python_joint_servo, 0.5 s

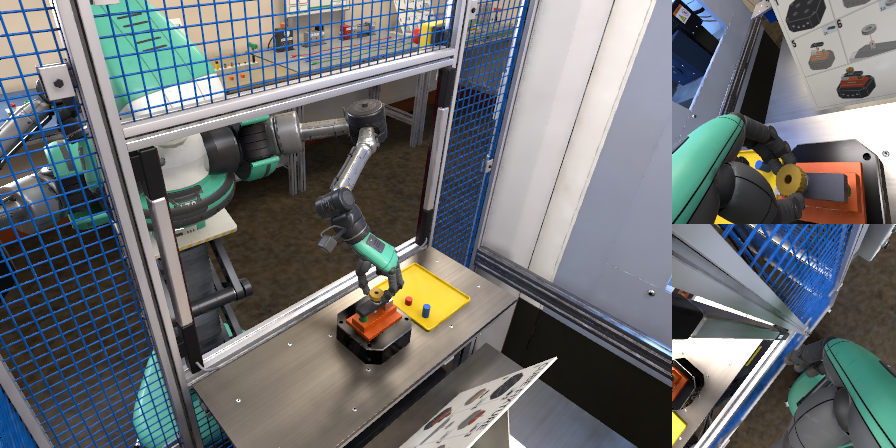R joints 107 58 -32 139 -58 109 -7, 281 -107 378, 18 79 -58, 35 -60 -72, 96, tips 15 -12 123, 21 106 124, 4 106 125, -13 107 122, -28 104 102. L joints 123 57 -113 115 62 -84 96, 541 255 135, -1 0 -100, -80 -60 1, 26, tips 16 -26 124, 24 -67 125, 6 -66 125, -10 -40 65, -21 -39 58. Torso joints 192. Base. Camera 1100 -258 821, -67 48 -56, 57 82 2
right.servo_j([1.863, 1.009, -0.561, 2.428, -1.015, 1.894, -0.127])
right.gripper.move(0.096)
right.move_thumb(0.015, -0.012, 0.123)
right.move_index(0.021, 0.106, 0.124)
right.move_middle(0.004, 0.106, 0.125)
right.move_ring(-0.013, 0.107, 0.122)
right.move_little(-0.028, 0.104, 0.102)
left.servo_j([2.143, 1.001, -1.973, 2.002, 1.081, -1.463, 1.673])
left.gripper.move(0.026)
left.move_thumb(0.016, -0.026, 0.124)
left.move_index(0.024, -0.067, 0.125)
left.move_middle(0.006, -0.066, 0.125)
left.move_ring(-0.010, -0.040, 0.065)
left.move_little(-0.021, -0.039, 0.058)
torso.move(0.192)
base.move(0.000, 0.000, 0.000)

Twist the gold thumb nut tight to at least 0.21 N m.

right.servo_j([1.861, 1.010, -0.560, 2.429, -1.016, 1.893, -0.128])
left.servo_j([2.115, 1.255, -1.940, 1.965, 1.397, -0.904, 0.449])
left.gripper.move(0.010)
left.move_thumb(0.015, -0.039, 0.121)
left.move_index(0.023, -0.059, 0.124)
left.move_middle(0.006, -0.061, 0.123)
left.move_ring(-0.010, -0.040, 0.059)
left.move_little(-0.020, -0.040, 0.055)
